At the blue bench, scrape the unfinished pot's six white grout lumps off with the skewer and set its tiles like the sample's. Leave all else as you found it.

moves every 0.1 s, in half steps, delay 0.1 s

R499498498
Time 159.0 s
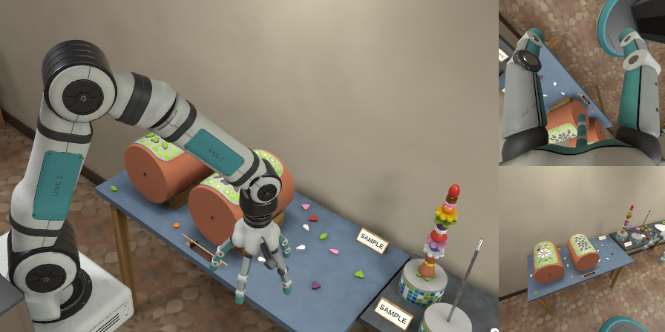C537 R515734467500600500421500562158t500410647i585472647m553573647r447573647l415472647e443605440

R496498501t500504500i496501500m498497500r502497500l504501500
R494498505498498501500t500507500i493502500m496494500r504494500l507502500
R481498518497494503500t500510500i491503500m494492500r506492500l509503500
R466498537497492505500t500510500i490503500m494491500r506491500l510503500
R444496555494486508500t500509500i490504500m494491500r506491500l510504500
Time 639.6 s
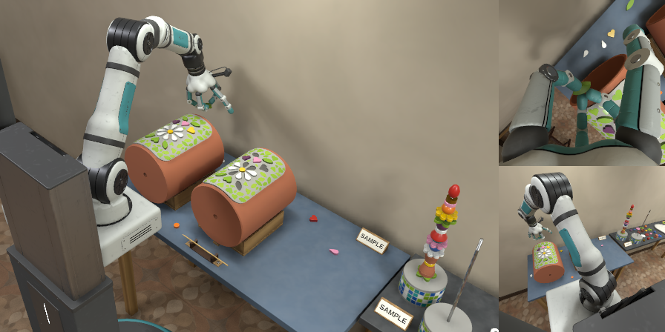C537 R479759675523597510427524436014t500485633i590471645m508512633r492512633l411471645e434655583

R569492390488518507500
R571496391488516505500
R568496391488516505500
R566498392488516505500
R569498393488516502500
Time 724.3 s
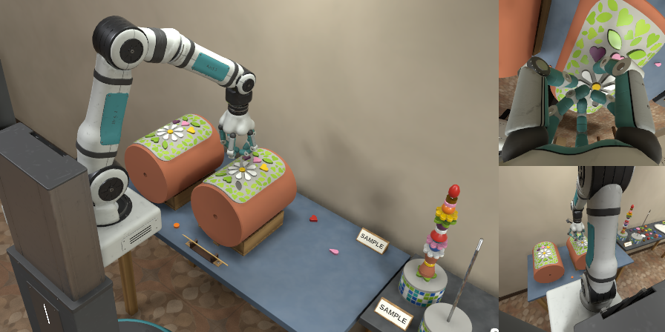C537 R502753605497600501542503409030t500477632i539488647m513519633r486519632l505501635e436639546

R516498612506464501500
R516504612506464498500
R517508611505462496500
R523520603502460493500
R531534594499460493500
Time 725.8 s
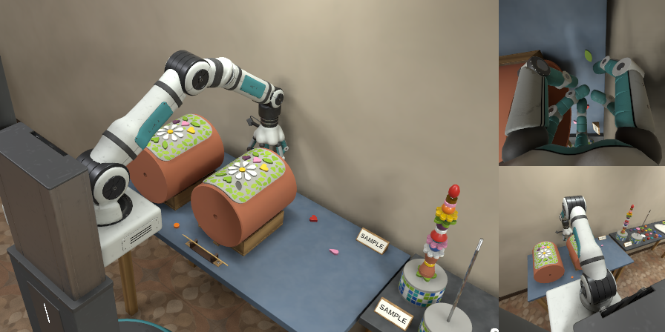C537 R532795643503600491598495479030t500477632i539488647m513519633r486519632l505501635e469678586

R533564465496476501500
R529560466496476501500
R523552468496480501500
R516538476497484500500
R510522484497490500500
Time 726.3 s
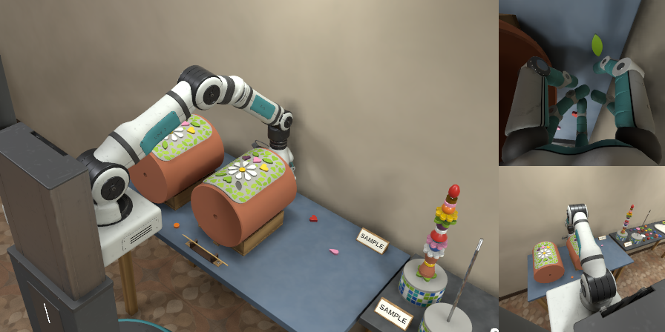C537 R540812635504599488600496499030t500477632i539488647m513519633r486519632l505501635e477689586

R505510491
R502502496
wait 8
R499498498
hold
hold
R499502498500498500500
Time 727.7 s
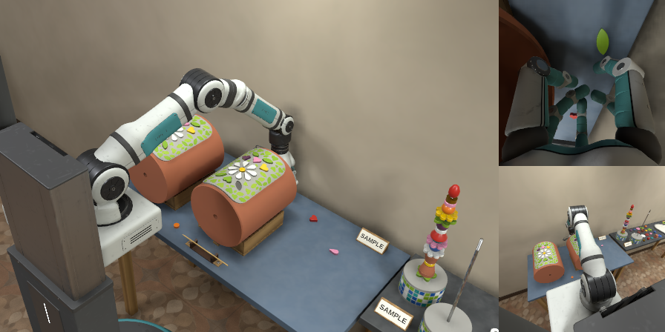C537 R541814634504599487600496502030t500477632i539488647m513519633r486519632l505501635e478691586

R500508500
R500514500
R499516498
R499512496502500499500
R499506498
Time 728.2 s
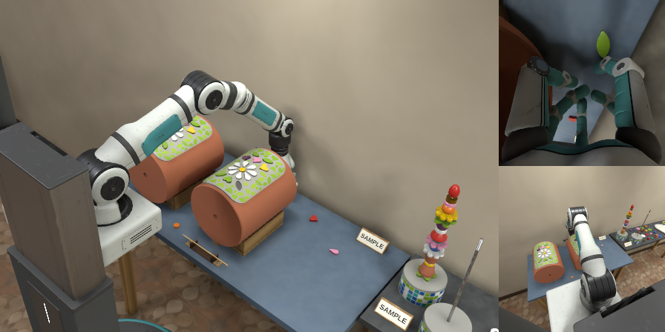C537 R541817634504599486600496503030t500477632i539488647m513519633r486519632l505501635e478694587

R494502502
R488500507
R477498519
R466496528
R457496533
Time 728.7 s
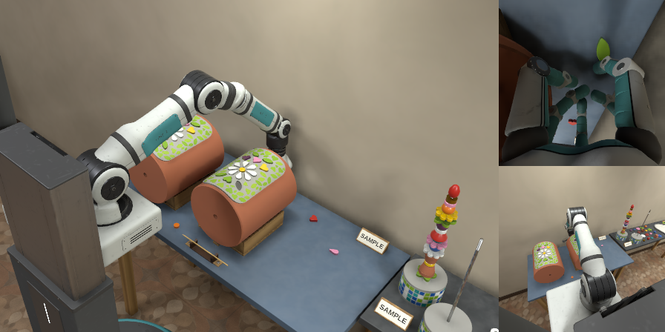C537 R539818636505599487600496503030t500477632i539488647m513519633r486519632l505501635e477693588

R459498532
R470498523
R483498511
R496494501
R502488496
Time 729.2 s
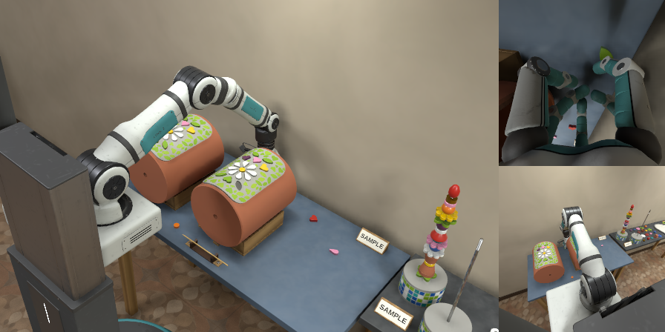C537 R530818643505599487600495503030t500477632i539488647m513519633r486519632l505501635e473693592

R508480491
R509476489
R508480494
R505486496
hold
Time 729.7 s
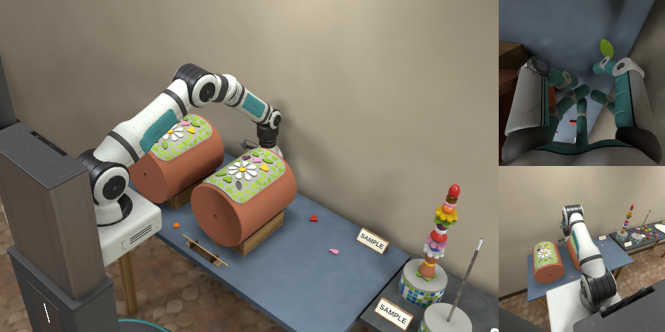C537 R532814642505599487600496503030t500477632i539488647m513519633r486519632l505501635e473690590

hold
R500498497
hold
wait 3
R500498497499502498500
R500496497497504497500
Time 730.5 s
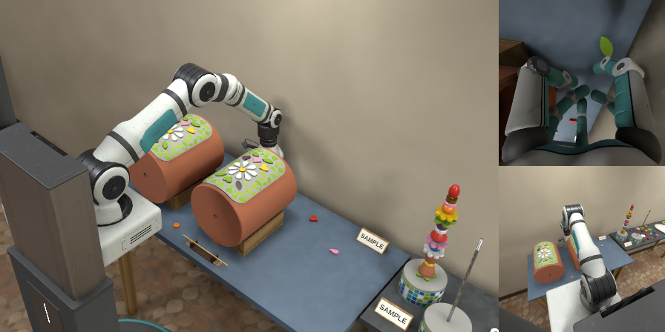C537 R532813642505599487600496503030t500477632i539488647m513519633r486519632l505501635e473690590

R500494500495508494500
R500492503493514488500
R499496506492520484500
R501496507490522482500
R501498507492518484500
